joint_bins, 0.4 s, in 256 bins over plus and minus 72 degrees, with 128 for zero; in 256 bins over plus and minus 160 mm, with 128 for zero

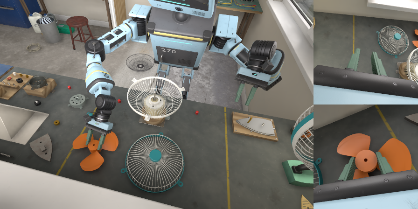R joints 117 33 -102 69 -132 48 67, 773 -276 45, 71 -11 -69, -15 -99 0, 53. L joints 92 51 -22 117 -117 100 28, 564 316 296, 69 -15 -71, -21 -98 0, 30. Torso joints 345. Base. Camera 1091 65 797, -64 -11 -76, -22 97 4

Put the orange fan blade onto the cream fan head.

137 131 128 134 137 132 120 99 129 128 128 128 128 128 128 69 127 128 128 128
